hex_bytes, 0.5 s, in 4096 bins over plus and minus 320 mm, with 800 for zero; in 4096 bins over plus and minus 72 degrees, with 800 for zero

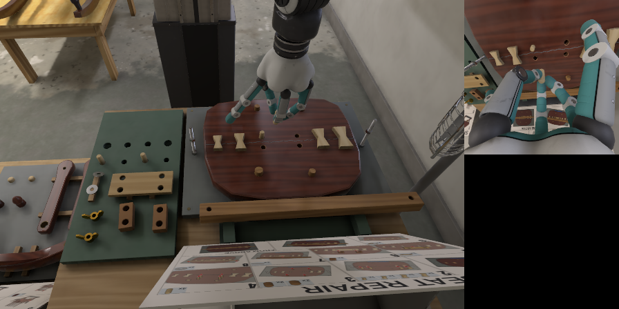R 100 433 450, -1 100 0, 53 0 -85, 7, tips 0 -11 146, 90 -29 144, 7 9 147, -7 9 147, -99 -32 140. Base. Camera 1435, 0 79 61, 100 -1 0

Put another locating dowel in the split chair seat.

9538B1957800800800FFF800800800800800800800800800800800800800800800800800800
